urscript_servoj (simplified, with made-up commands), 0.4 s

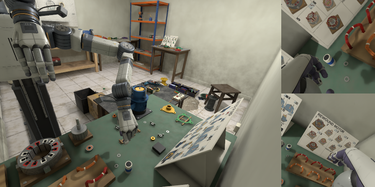R joints 141 -2 -111 104 -80 66 -79, 440 115 387, 0 0 -100, 100 0 0, 96, tips 15 -12 123, 21 106 124, 4 106 125, -13 107 122, -28 104 102. L joints 62 66 -86 101 54 -37 37, 557 317 73, -1 -4 -100, -97 23 0, 14, tips 17 -26 106, 17 -68 108, 6 -43 74, -10 -40 66, -22 -39 60. Torso joints 706. Base. Camera 920 115 537, -69 54 -48, 59 81 6
right: servoj([2.4662, -0.0413, -1.9417, 1.8069, -1.4048, 1.1470, -1.3739])
right: rq_move(0)
right: set_thumb([0.015, -0.012, 0.123])
right: set_index([0.021, 0.106, 0.124])
right: set_middle([0.004, 0.106, 0.125])
right: set_ring([-0.013, 0.107, 0.122])
right: set_little([-0.028, 0.104, 0.102])
left: servoj([1.0878, 1.1593, -1.5031, 1.7618, 0.9493, -0.6537, 0.6402])
left: rq_move(217)
left: set_thumb([0.017, -0.026, 0.106])
left: set_index([0.017, -0.068, 0.108])
left: set_middle([0.006, -0.043, 0.074])
left: set_ring([-0.010, -0.040, 0.066])
left: set_little([-0.022, -0.039, 0.060])
set_torso([0.706])
set_base([0.000, 0.000, 0.0000])

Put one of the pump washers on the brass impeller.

left: servoj([0.9365, 1.0152, -1.4540, 1.6794, 0.6146, -0.7167, 1.0259])
left: set_thumb([0.017, -0.027, 0.107])
left: set_middle([0.007, -0.043, 0.074])
left: set_ring([-0.010, -0.040, 0.067])
left: set_little([-0.022, -0.039, 0.059])
set_base([0.000, 0.000, -0.0002])
